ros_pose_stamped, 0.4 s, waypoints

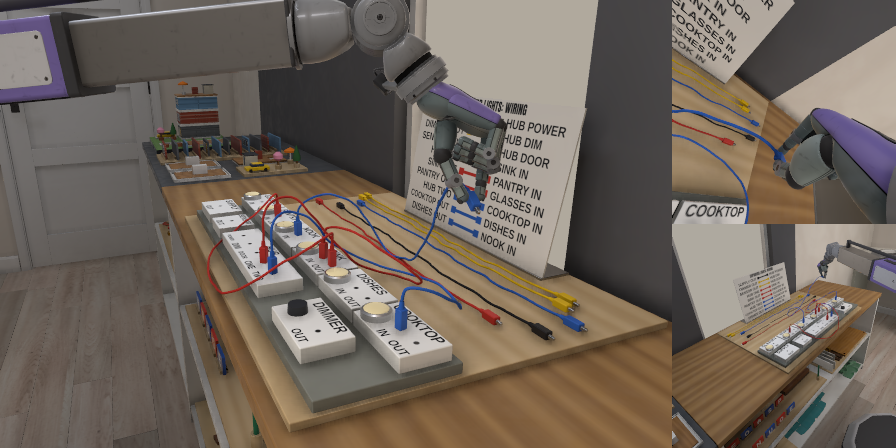R 709 -508 1050, -12 -22 -97, 87 -49 0, 0, tips 13 38 122, 16 59 122, 7 32 71, -8 29 65, -16 31 57. Base. Camera 224 -963 1212, 51 81 -30, 84 -54 -1
pose: {position: {x: 0.7090, y: -0.5079, z: 1.0501}, orientation: {x: 0.856, y: 0.502, z: -0.107, w: 0.063}}
gripper: {position: 0.0000}
thumb: {thumb_x: 0.0130, thumb_y: 0.0377, thumb_z: 0.1220}
index: {index_x: 0.0162, index_y: 0.0594, index_z: 0.1217}
middle: {middle_x: 0.0070, middle_y: 0.0319, middle_z: 0.0713}
ring: {ring_x: -0.0075, ring_y: 0.0286, ring_z: 0.0650}
little: {little_x: -0.0163, little_y: 0.0307, little_z: 0.0570}
base: {forward: 0.0000, left: 0.0000, turn_left: 0.000}

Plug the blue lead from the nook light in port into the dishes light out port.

pose: {position: {x: 0.6689, y: -0.4686, z: 1.0665}, orientation: {x: 0.927, y: 0.359, z: 0.094, w: -0.050}}
thumb: {thumb_x: 0.0163, thumb_y: 0.0547, thumb_z: 0.1150}
index: {index_x: 0.0184, index_y: 0.0449, index_z: 0.1178}
middle: {middle_x: 0.0069, middle_y: 0.0321, middle_z: 0.0699}
ring: {ring_x: -0.0078, ring_y: 0.0287, ring_z: 0.0630}
little: {little_x: -0.0156, little_y: 0.0307, little_z: 0.0577}
